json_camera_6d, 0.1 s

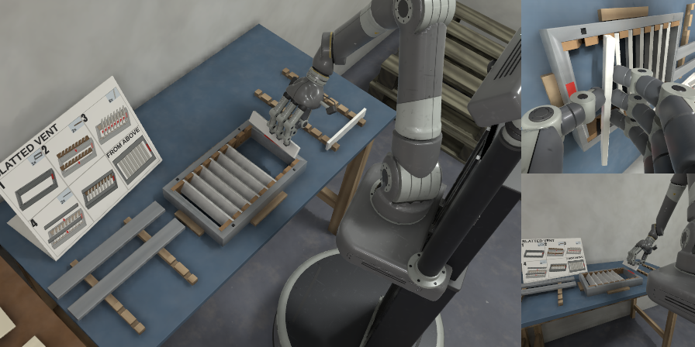R 67 -116 1642, -48 80 35, -59 0 -81, 3, tips 0 -14 175, 30 11 178, 0 12 177, -30 12 178. Camera 1392, 6 -58 -81
{"arm": {"position": [0.067, -0.116, 1.642], "rotation": [0.650, 0.593, -0.475, -0.593, 0.005, -0.805], "gripper": 0.003, "thumb": [0.000, -0.014, 0.175], "index": [0.030, 0.011, 0.178], "middle": [0.000, 0.012, 0.177], "ring": [-0.030, 0.012, 0.178]}}

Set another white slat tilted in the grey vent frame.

{"arm": {"position": [0.050, -0.101, 1.643], "rotation": [0.751, 0.542, -0.377, -0.473, 0.043, -0.880], "gripper": 0.000, "thumb": [0.000, 0.013, 0.160], "index": [0.030, -0.003, 0.172], "middle": [0.000, -0.002, 0.172], "ring": [-0.030, -0.003, 0.171]}}
